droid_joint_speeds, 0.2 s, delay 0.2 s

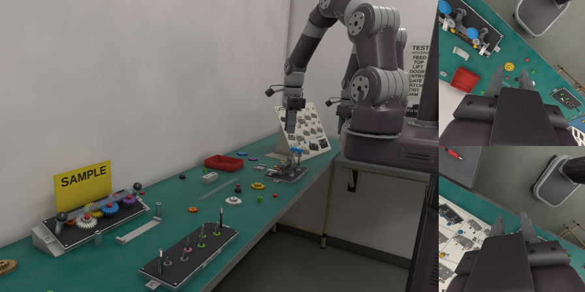R joints 59 20 30 109 1 22 79, 231 -473 177, 0 0 -100, -66 75 0, 37. L joints -41 17 31 91 0 41 -110, 356 -70 237, 0 0 -100, -48 88 0, 37. Torso joints 789. Base. Camera -14 1056 450, 50 -83 -24, -85 -52 4

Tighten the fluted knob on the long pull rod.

done
